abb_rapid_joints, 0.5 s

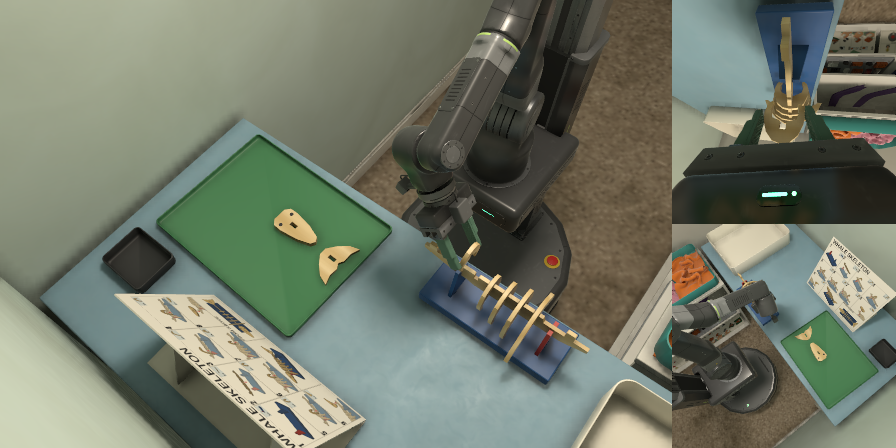R joints -8 12 102 43 59 -106, 424 132 177, 12 60 -79, -99 -1 -16, 59. Torso joints 355. Base. Camera 951 363 1185, -36 -39 -85, -65 75 -7
MoveAbsJ [-7.8,12.4,101.8,42.6,59.5,-106.2], vmax, fine, tool0;
g_MoveTo 58.7;
Set_torso [355.0];
Set_base [0.0,0.0,0.0];

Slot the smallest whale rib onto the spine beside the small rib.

MoveAbsJ [-8.9,17.8,105.6,51.3,52.6,-117.4], vmax, fine, tool0;
g_MoveTo 47.3;
Set_base [-0.1,0.0,0.0];
